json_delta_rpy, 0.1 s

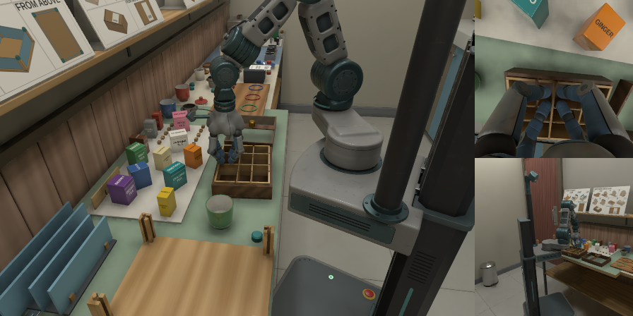R 400 86 82, 2 -1 -100, -19 -98 0, 20, tips 0 -20 157, 20 0 157, 0 19 157, -20 0 157. Base. Camera -85 760 600, 47 -70 -54, -84 -54 -2

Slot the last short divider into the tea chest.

{"arm": {"position": {"x": 7.5, "y": 5.2, "z": 3.2}, "rotation": {"roll": 0.1, "pitch": -0.3, "yaw": 6.8}, "grip": 0.12}}
